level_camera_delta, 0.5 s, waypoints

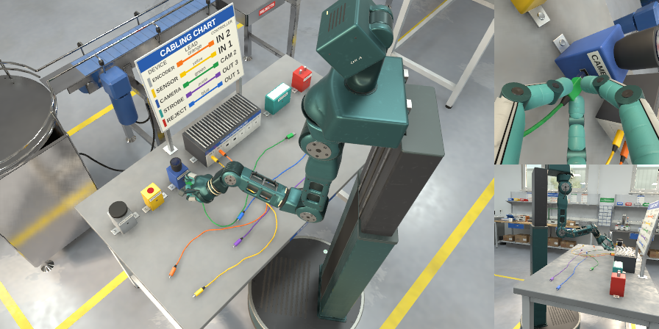R -206 1254 802, -57 60 56, 40 -40 83, 12, tips 0 -14 150, 12 7 154, -13 7 151. Base. Camera 1311, 0 82 58, 100 0 0

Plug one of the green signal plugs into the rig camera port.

R490500509499500500504t500526483i500500500m533481473 B500500500
